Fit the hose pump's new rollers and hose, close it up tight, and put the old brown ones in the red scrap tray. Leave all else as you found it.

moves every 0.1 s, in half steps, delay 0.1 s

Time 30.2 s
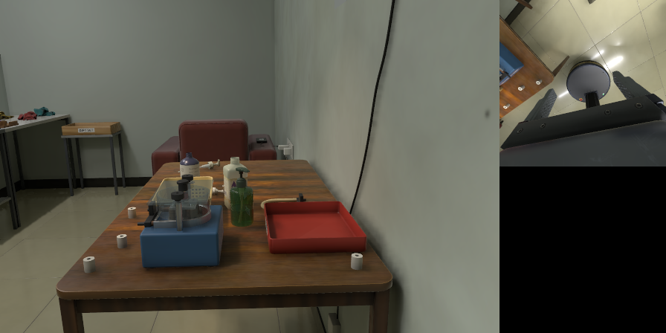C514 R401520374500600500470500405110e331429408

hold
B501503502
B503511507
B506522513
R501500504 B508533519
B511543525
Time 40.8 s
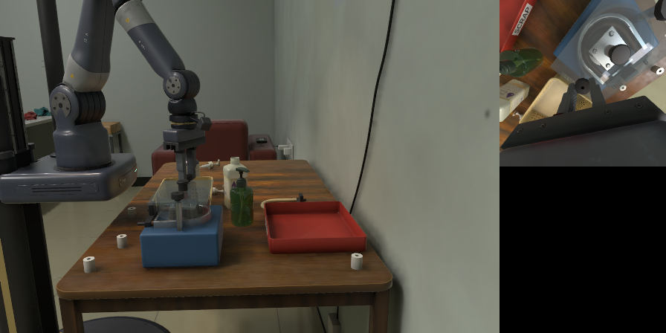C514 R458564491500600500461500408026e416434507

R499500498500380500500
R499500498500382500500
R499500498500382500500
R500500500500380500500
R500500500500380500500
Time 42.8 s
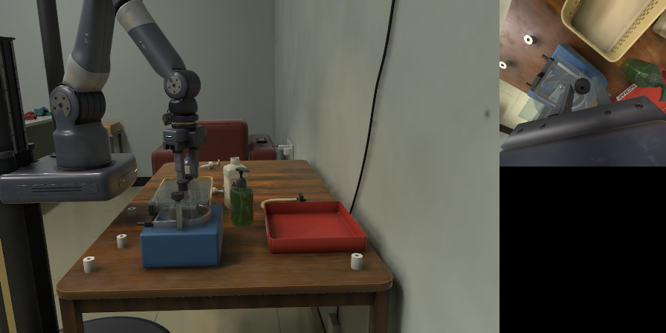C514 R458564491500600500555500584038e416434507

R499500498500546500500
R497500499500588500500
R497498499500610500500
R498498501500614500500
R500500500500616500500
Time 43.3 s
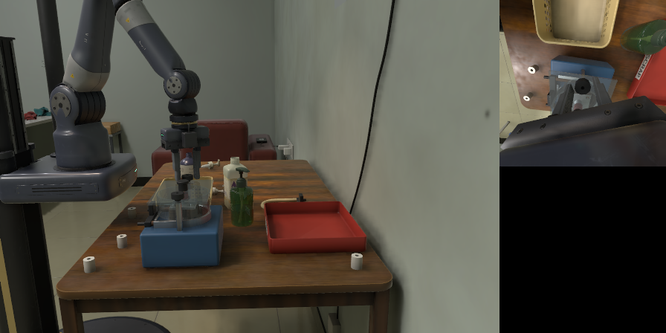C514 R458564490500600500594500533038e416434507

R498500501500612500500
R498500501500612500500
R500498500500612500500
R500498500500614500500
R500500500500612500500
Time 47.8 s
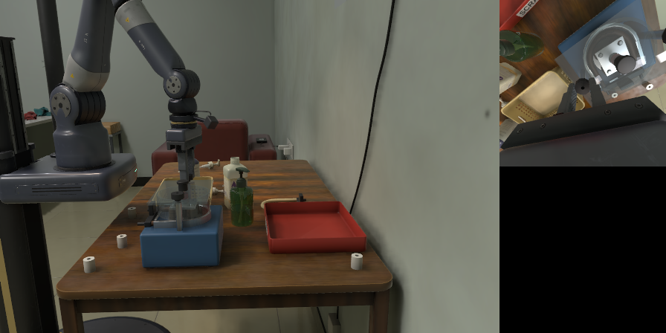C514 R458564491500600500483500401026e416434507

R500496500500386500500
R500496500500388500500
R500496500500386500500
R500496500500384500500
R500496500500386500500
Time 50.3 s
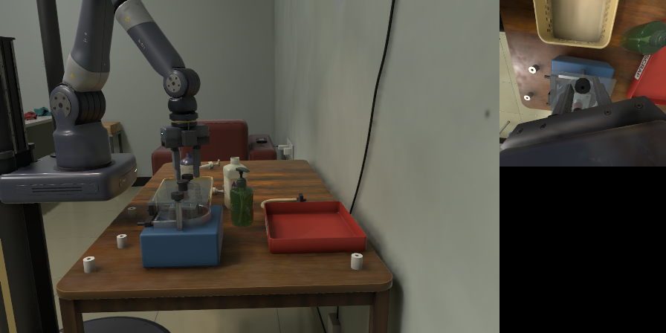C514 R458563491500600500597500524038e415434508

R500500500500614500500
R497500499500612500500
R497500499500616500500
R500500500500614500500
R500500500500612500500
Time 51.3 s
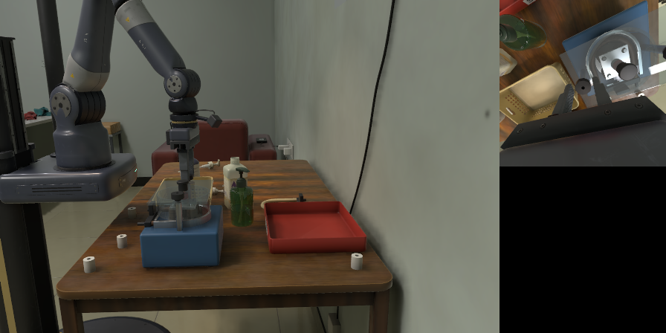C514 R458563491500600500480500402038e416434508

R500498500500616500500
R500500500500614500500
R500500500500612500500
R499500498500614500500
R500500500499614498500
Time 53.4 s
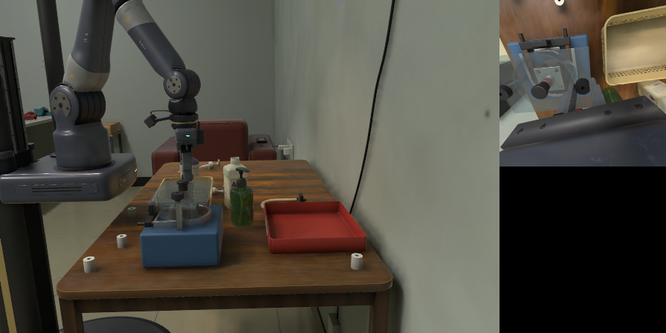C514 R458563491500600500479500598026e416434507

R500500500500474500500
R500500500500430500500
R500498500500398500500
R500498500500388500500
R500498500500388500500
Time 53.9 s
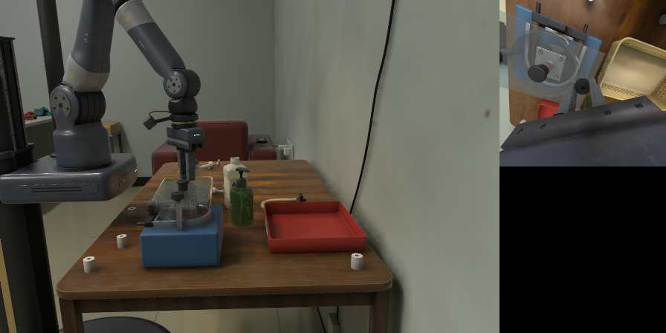C514 R458563491500600500431500573026e416434507

R500498500500386500500
R500498500500388500500
R500498500500388500500
R500498500500386500500
R500498500500386500500
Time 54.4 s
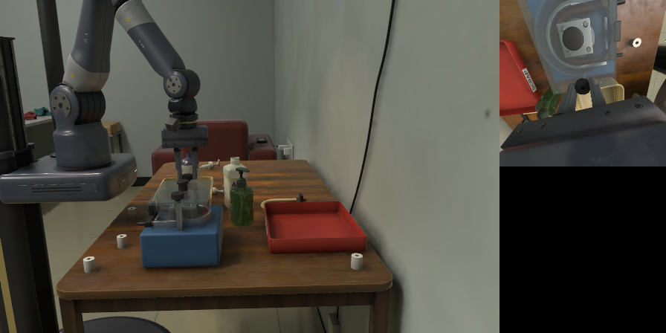C514 R458563491500600500403500476026e416434508

R500498500500386500500
R500496500500386500500
R500496500500388500500
R500496500500386500500
R500496500500386500500
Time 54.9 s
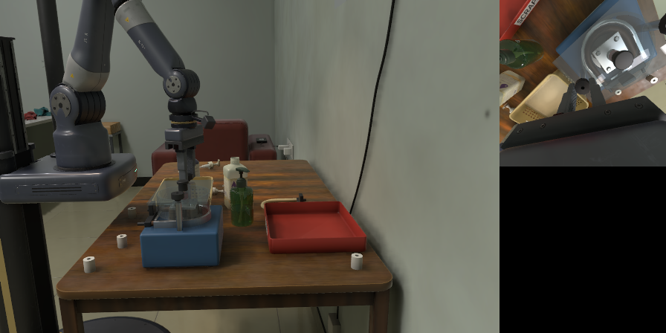C514 R458563491500600500474500404026e416434508

R500496500500388500500
R500496500500386500500
R500496500500388500500
R500496500500386500500
R500494500500384500500
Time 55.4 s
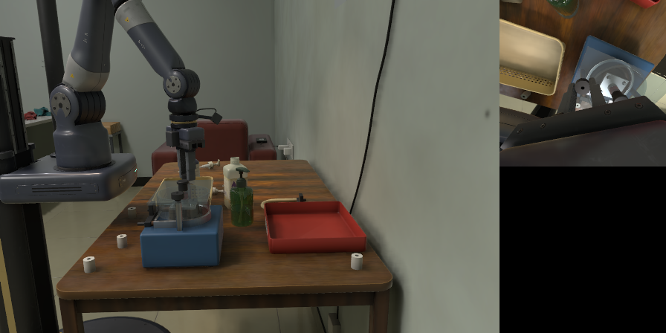C514 R458563491500600500571500429026e416434507

R500494500500388500500
R500494500500386500500
R500494500500386500500
R500494500500388500500
R500494500500386500500
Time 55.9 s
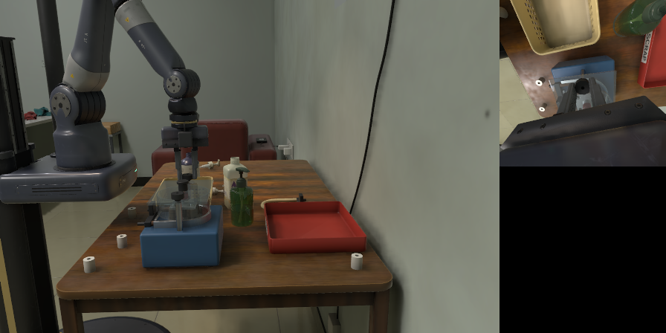C514 R458563491500600500593500537026e416434507

R500494500500386500500
R500494500500410500500
R500494500500458500500
hold
hold
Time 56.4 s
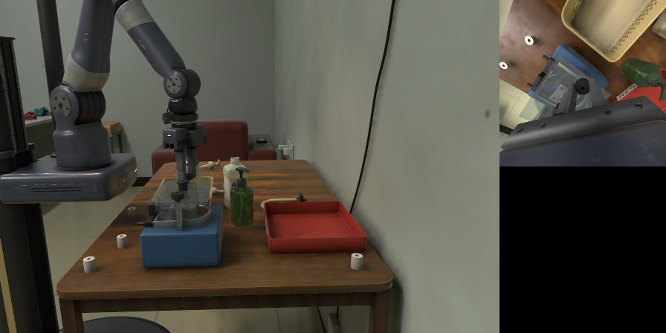C514 R458563491500600500555500584026e416434507

R500494500500500500512
hold
hold
hold
R497500499500508500500
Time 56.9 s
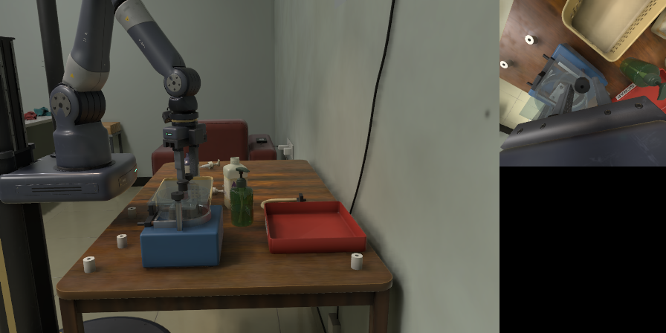C514 R458562491500600500555500584038e415433508

R497500499500548500500
R498500501500590500500
R498500501500610500500
R498500501500612500500
R500500500500612500500
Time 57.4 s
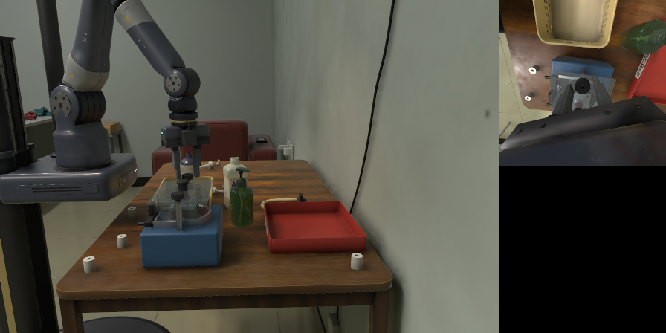C514 R458563491500600500594500533038e415433508

R500500500500612500500
R499500498500614500500
R497500499500616500500
R498500501500612500500
R500500500500614500500
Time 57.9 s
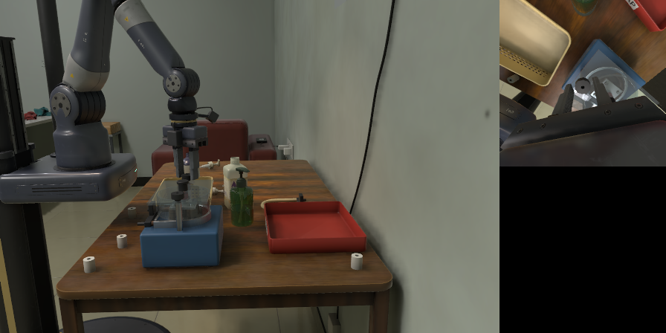C514 R458563491500600500575500434038e415434508

R500500500500614500500
R500500500500612500500
R498500501500614500500
R499500498500614500500
R499500498500614500500
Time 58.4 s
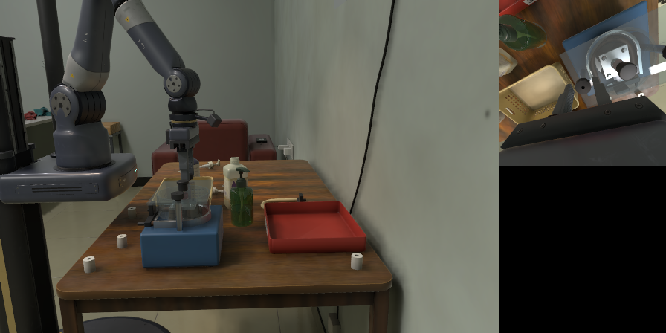C514 R458563491500600500479500402038e415434508

R500500500500614500500
R498500501500614500500
R498500501500614500500
R499500498500614500500
R500498500500612500500
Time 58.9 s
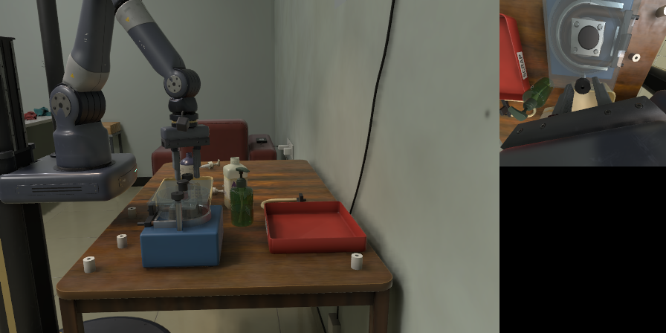C514 R458563491499600500405499470038e416434508

R500498500499614498500
R500500500499612498500
R499500498500612500500
R499500498500614500500
R500500500500614500500
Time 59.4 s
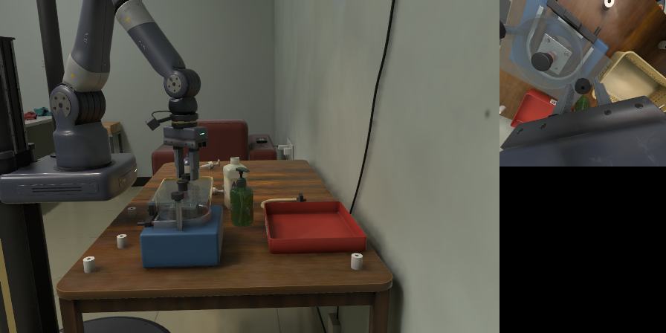C514 R458563490500600500427500568038e416434508

R498500501500606500500
R498500501500568500500
hold
hold
hold
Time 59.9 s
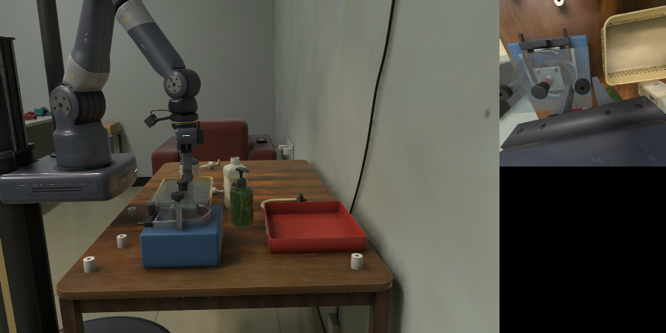C514 R458563491500600500480500598038e416434507

R500500500499500498462
hold
R499498498500500500500
hold
hold
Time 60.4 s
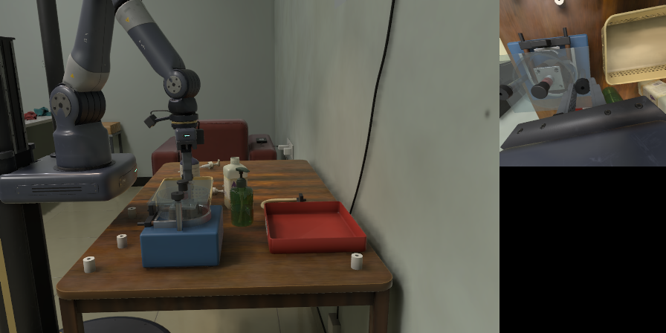C514 R458563491500600500480500598026e416434508

hold
R498498501500474500500
R498498501500430500500
R498498501501400502500
R497498499501388502500
R497498499500388500500
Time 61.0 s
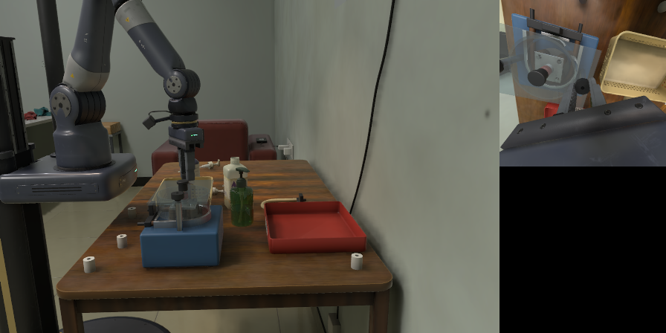C514 R458563491500600500439500580026e416434508

R499496498500386500500
R499496498501386502500
R499496498500388500500
R499496498500386500500
R500496500498386501500
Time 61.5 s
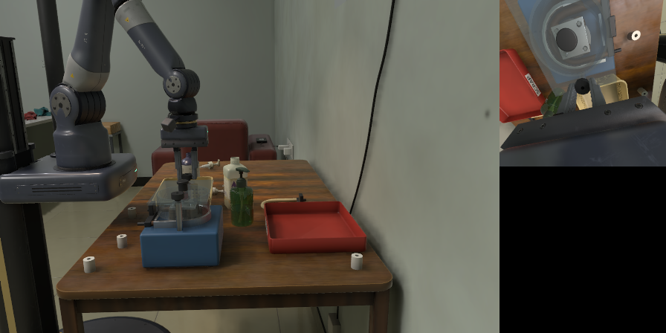C514 R458563491500600500401500487026e415434507

R500496500500384500500
R500496500500386500500
R500496500500386500500
R500496500500386500500
R500494500500386500500
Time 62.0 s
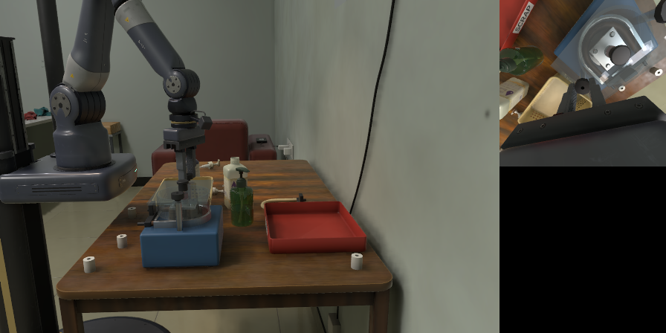C514 R458563491500600500463500407026e416434507

R500494500500388500500
R500494500500384500500
R500494500500386500500
R500494500500388500500
R500494500500388500500
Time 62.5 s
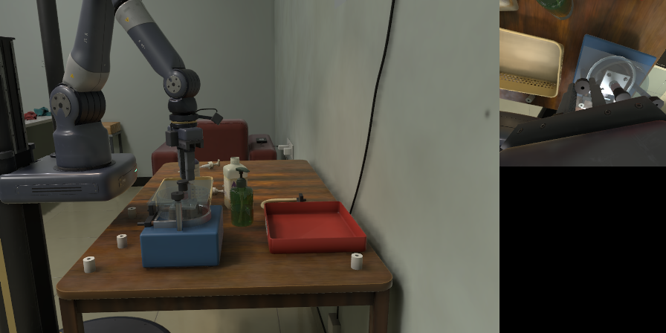C514 R458563490500600500563500422026e416434507

R501494502500384500500
R501494502500386500500
R501492502500388500500
R498492501500386500500
R498492501500386500500
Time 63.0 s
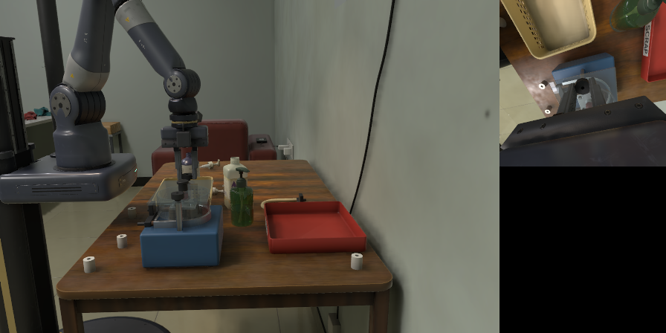C514 R458563490500600500599500516026e416434508

R498492501500388500500
R498492501500412500500
R498492501500456500500
hold
hold
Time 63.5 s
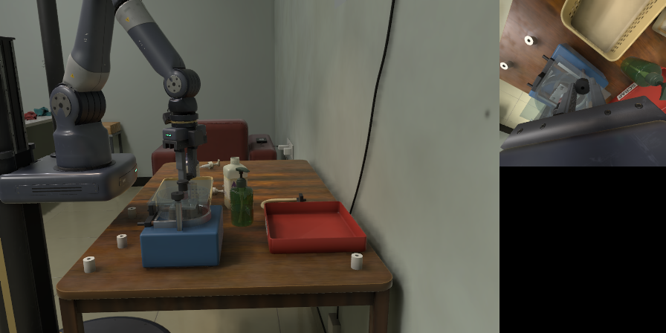C514 R458563490500600500555500584026e415434508

R498492501500500500512
hold
hold
hold
R500502500500508500500
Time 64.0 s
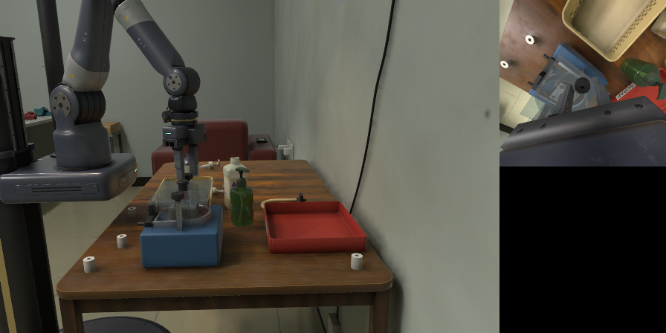C514 R458562491500600500555500584038e415433508

R500502500500548500500
R497500499500592500500
R497500499500614500500
R500500500500616500500
R500500500500618500500
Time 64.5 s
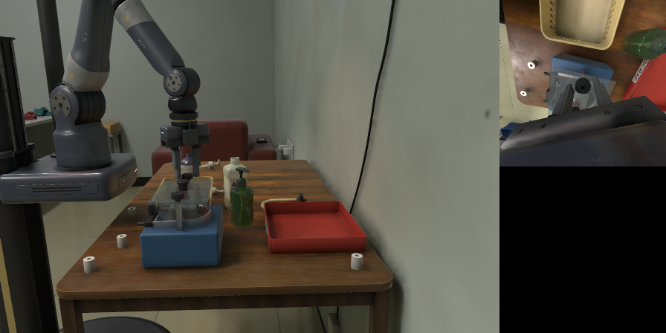C514 R458562491500600500595500531038e415433508

R500500500500616500500
R497500499500616500500
R500500500500616500500
R500500500500618500500
R500500500500616500500
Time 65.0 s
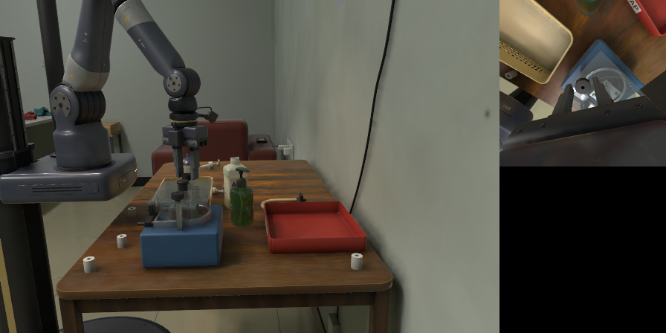C514 R458563491500600500579500438038e415434508

R497500499500616500500
R497500499500618500500
R500500500499616498500
R500500500499616498500
R500500500500616500500
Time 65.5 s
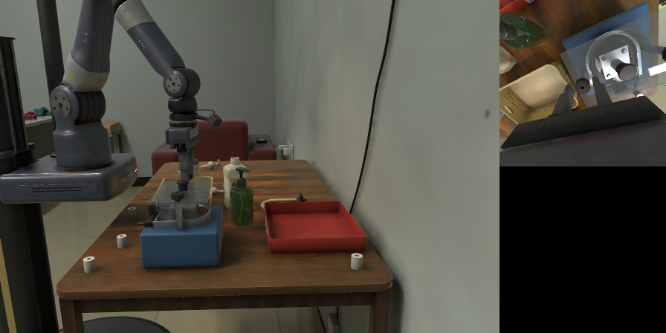C514 R458563491500600500471500404038e415434508

R498500501500618500500
R498500501500618500500
R499500498500608500500
R499500498500568500500
hold
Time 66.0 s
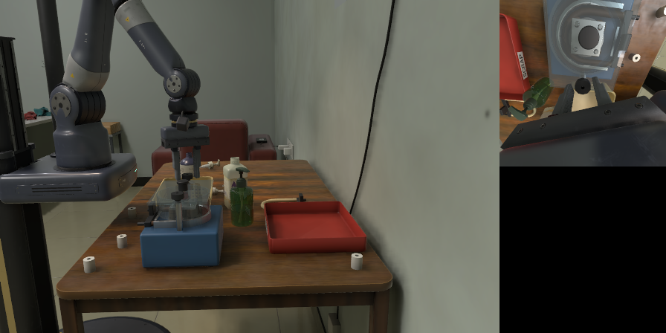C514 R458563491500600500405500469038e416434508

R500498500500504500500
hold
hold
R498500501500500500462
hold
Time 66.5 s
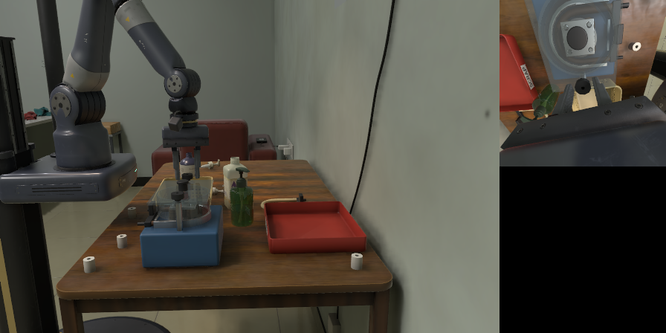C514 R458563491500600500402499480037e416434508

hold
hold
R500498500502492499500
R500498500502452499500
R500498500500412500500
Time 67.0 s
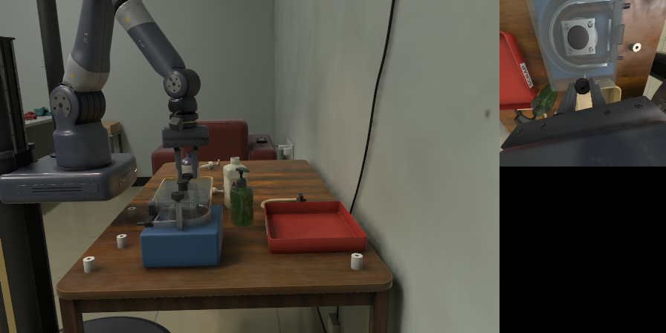C514 R458563491500600500404500473026e416434508

R500498500500392500500
R500498500500388500500
R500498500500388500500
R500496500500386500500
R500496500500388500500
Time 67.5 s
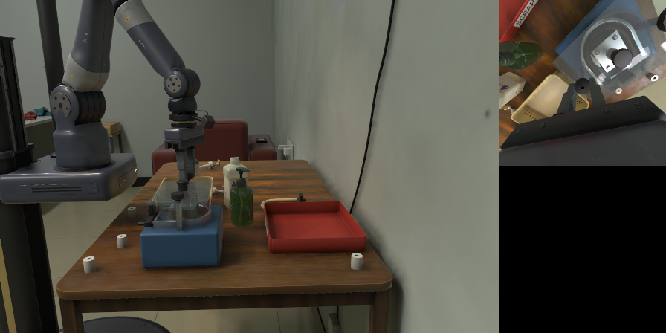C514 R458563491500600500471500404026e415434508

R500496500500386500500
R500496500500386500500
R500496500500386500500
R500496500500390500500
R501494502501386502500
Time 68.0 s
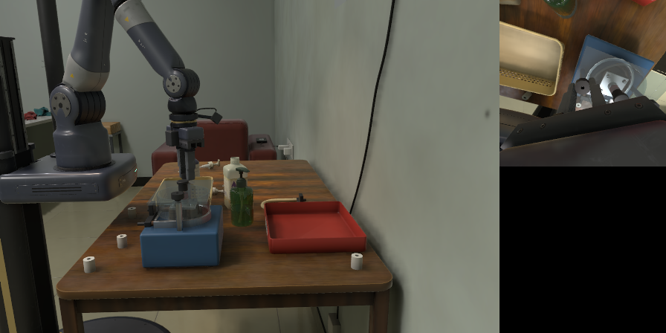C514 R458563490500600500569500427026e415434508

R501494502501388502500
R501494502500386500500
R501494502500388500500
R498494501500386500500
R498494501500388500500
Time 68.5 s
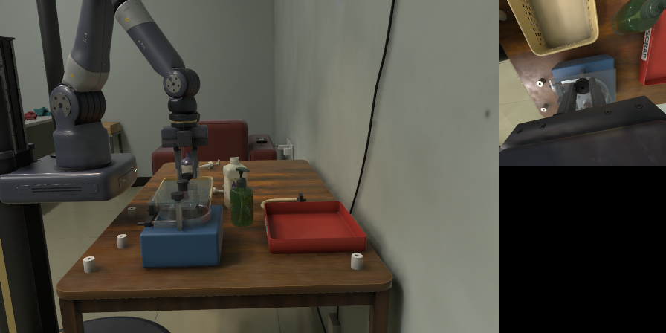C514 R458563490500600500597500523026e415434508

R498494501501396502500
R500496500500432500500
hold
R498500501500496500500
hold
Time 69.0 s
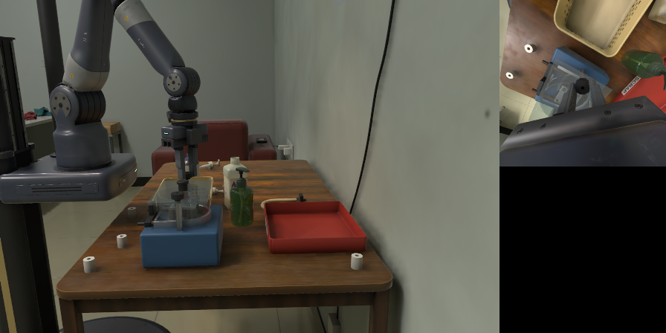C514 R458562491500600500566500575026e415433508

R498496501
R498482501
R497466499500504500500
R490466490500520500500
R481474479500538500500
R471486466500562500500
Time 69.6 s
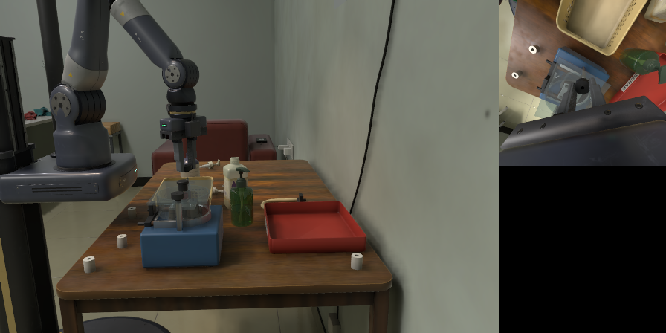C514 R457557490500600500571500570026e410431510

R462496457500580500500
R455504454500588500500
R454508452500590500500
R456512451498592501500
R456516451499592503500
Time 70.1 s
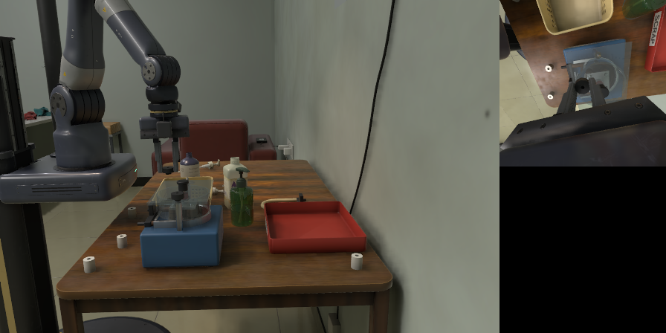C514 R447556479501600500600499506026e404430506

R454518452500592500500
R454518452500592500500
R454522452498592501500
R457524453498590501500
R457526453498592501500
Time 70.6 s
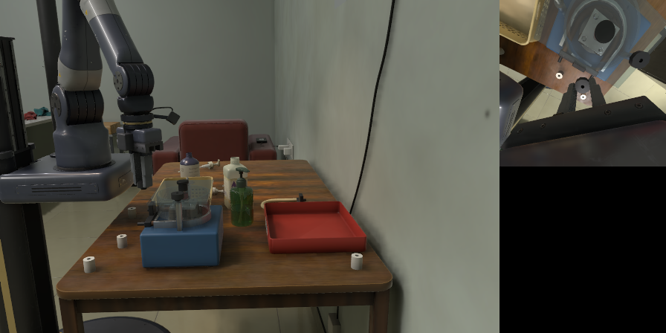C514 R435561466500600500569500428026e403432498

R456528451500592500500
R456532451500592500500
R456534451500592500500
R455538454499592503500
R455542454498594501500
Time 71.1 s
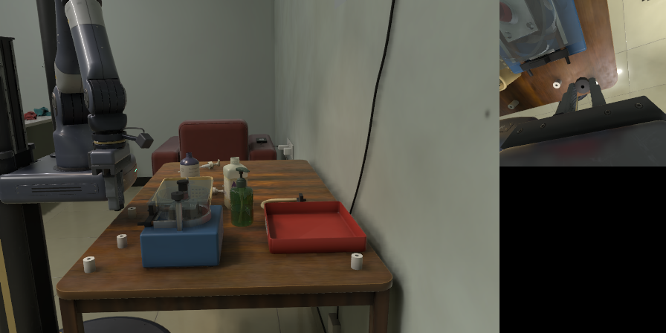C514 R423569453501600500491500400026e403436486

R457548453498592501500
R454558452500592500500
R458572455500588500500
R461584460500582500500
R472584472498558501500
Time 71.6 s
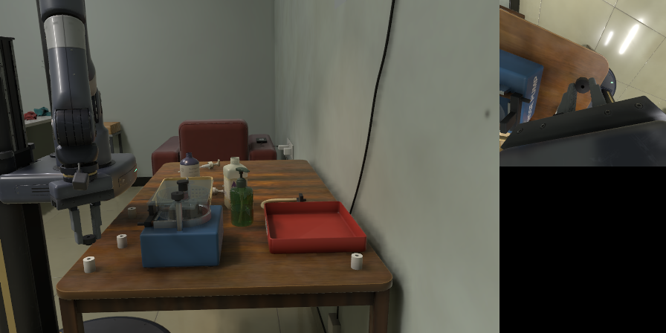C514 R411585440500600501419500442026e401447467

R484572484498532501500
R494552494498514501500
R498536501
R501518502
hold
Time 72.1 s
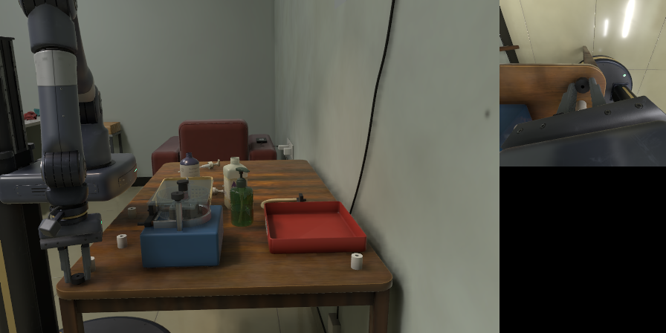C514 R407602436500600500405500469026e402461453

hold
R501504502
R501502502
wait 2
R501500502500498500516
hold
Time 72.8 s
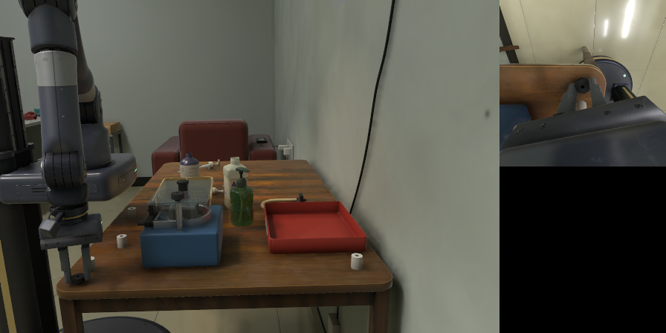C514 R407602436499600500405499469026e402461453

hold
hold
R500486500
R500464500
R510434506499514498500
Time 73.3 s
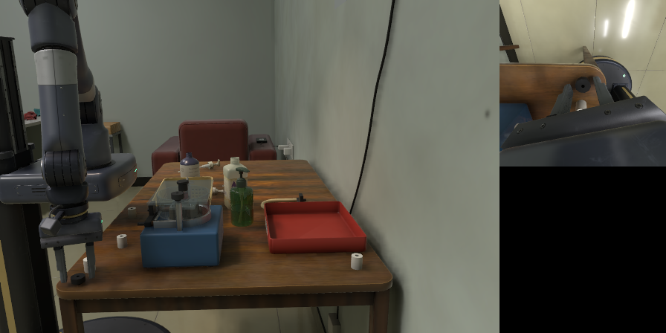C514 R407600436499600500405499469042e402460453

R530406513500540500500
R551400517500566500500
R568408521500584500500
R577420525500596500500
R578432527500600500500
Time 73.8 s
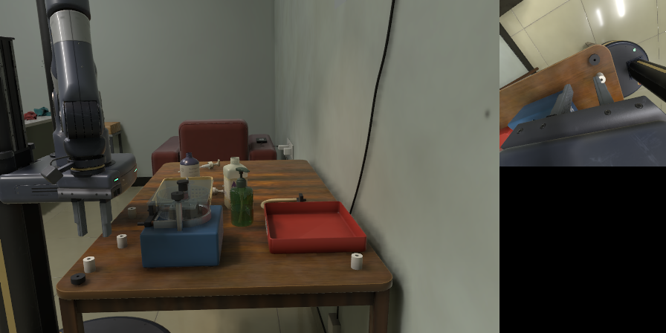C514 R419576439500600500402500521042e403444472

R578440527502600499500
R577446525501602497500
R577452525499602498500
R579456526500602500500
R577464525500598500500
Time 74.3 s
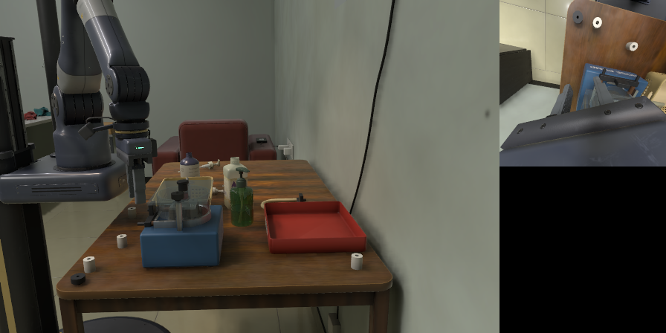C514 R440561447500600500459500591042e407437487

R575470526499600498500
R566484522499588498500
R551502517502568499500
R531524510502542499500
R512544505499518498500
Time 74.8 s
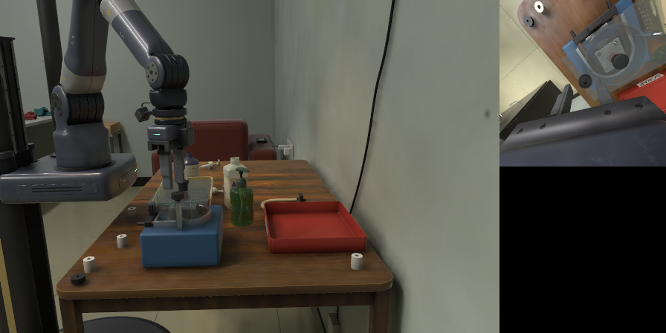C514 R457557452499600500533500594042e414437491

R501542502
R497522499
hold
hold
hold
hold
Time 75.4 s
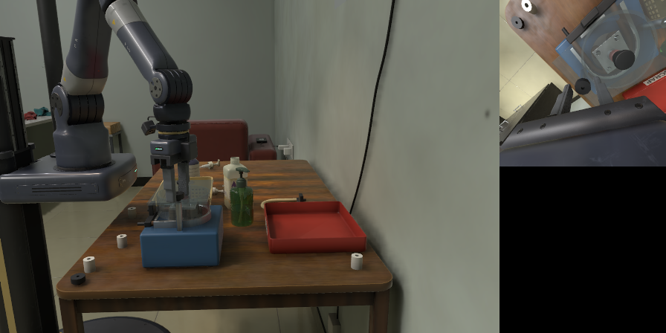C514 R458564452500600500537500593042e418441488

hold
R498498501
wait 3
R500498500500500500460
R500498500500500500460
R498500501500500500460
R498500501500500500467
hold
